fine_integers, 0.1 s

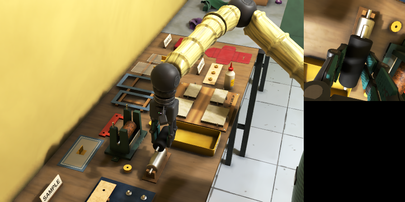R 628 32 104, 1 1 -100, 100 0 1, 39. Camera 311 946 931, 30 -76 -58, -93 -37 0
62835,3226,10402,22233,22185,130,3888

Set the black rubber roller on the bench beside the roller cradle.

58360,4226,7994,22254,22245,109,3065
